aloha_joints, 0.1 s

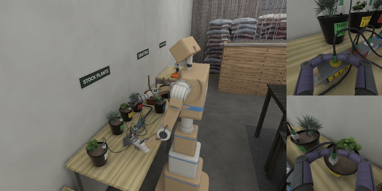R joints 34 16 -40 61 -16 -3 118, 614 -107 195, 76 56 -32, 61 -80 4, 16, tips 0 -16 130, 0 16 130. L joints 10 8 5 42 -39 19 72, 486 210 52, 84 -48 -25, -50 -87 -2, 6, tips 0 13 129, 0 -9 130. Torso joints 655. Base. Camera -163 1187 983, 39 -82 -42, -91 -40 -5
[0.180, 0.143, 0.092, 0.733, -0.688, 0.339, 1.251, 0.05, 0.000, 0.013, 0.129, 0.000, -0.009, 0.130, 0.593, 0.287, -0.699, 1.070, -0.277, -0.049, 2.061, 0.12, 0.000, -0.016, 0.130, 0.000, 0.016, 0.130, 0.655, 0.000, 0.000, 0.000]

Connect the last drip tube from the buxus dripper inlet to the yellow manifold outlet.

[0.185, 0.144, 0.089, 0.724, -0.687, 0.344, 1.250, 0.00, 0.000, -0.001, 0.120, 0.000, 0.012, 0.115, 0.595, 0.287, -0.697, 1.069, -0.280, -0.049, 2.062, 0.12, 0.000, -0.016, 0.129, 0.000, 0.016, 0.130, 0.655, 0.000, 0.000, 0.000]
